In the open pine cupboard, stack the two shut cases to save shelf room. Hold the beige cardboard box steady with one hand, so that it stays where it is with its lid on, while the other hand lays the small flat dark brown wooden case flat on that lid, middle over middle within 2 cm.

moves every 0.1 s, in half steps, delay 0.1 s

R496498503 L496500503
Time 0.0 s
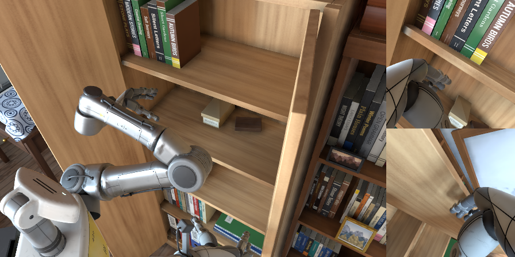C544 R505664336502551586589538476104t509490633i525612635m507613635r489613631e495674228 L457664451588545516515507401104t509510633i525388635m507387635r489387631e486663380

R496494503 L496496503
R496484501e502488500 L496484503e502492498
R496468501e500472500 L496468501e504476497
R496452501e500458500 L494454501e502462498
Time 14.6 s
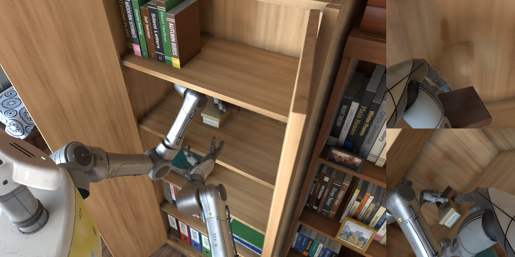C544 R486701434452511587588511547095t517540631i527636623m505666610r485637622e503715294 L522708503552585490458516411043t512490634i517410636m507452568r489453560e445739447

R526552595500494480500 L462506525491516506500t501480498
R528546597498494478500 L474506515491510506500t501480498
R527540601496498478500 L483506509491506506500t501480498
R522536600496502480500 L491502504t501480498
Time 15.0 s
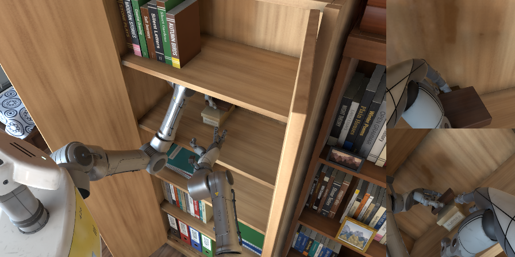C544 R491712454450518585586499551095t517540631i527636623m505666610r485637622e503708310 L515710507548585479448509415043t512490634i517410636m507452568r489453560e441737453

R516530599497504482500 L494498499t501480498
R508526588497504486500 Lt501480498
R501520571 Lt501480498
R497514549 Lt502480498
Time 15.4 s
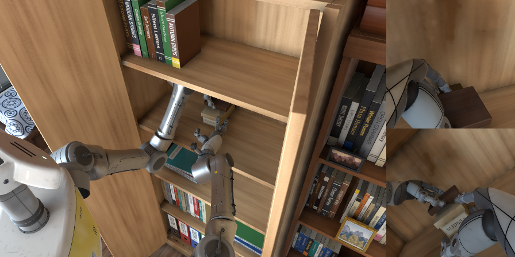C544 R494719474452524584585491551095t517540631i527636623m505666610r485637622e497698331 L514711508547586478448507415043t512490634i517410636m507452568r489453560e440736454

R498508525 Lt502480498
R499508506 Lt502480498
R500504498 Lt502480498
R497504496i499501499 Lt502480498
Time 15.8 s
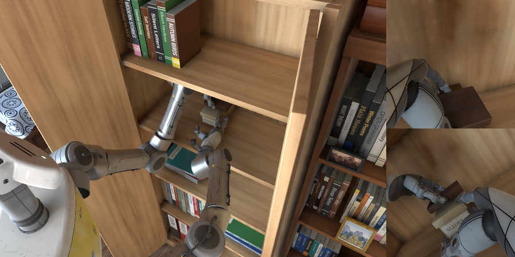C544 R494722480453525585586490551095t517540631i528636623m505666610r485637622e492696340 L514711508547586478448507415043t512490634i517410636m507452568r489453560e441736454

Ri498504497 Lt502480498
R495500497i497505496 Lt502480498
Ri495505496 Lt502480498
Ri494505496 Lt502480498
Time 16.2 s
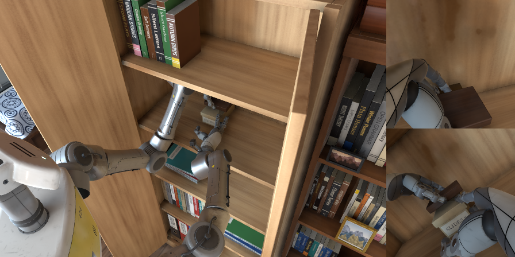C544 R494722480453525585586490550096t517540631i528638622m505666610r485637622e491697340 L514711508547586478448507415043t512490634i517410636m507452568r489453560e440736454

R497500496501500504500i494505495 Lt502480498
R495500497504500511500i495505495 Lt502480498
R495502497507500515500i496504496 Lt502480498
R495502497504500511500i497505496 Lt502480498
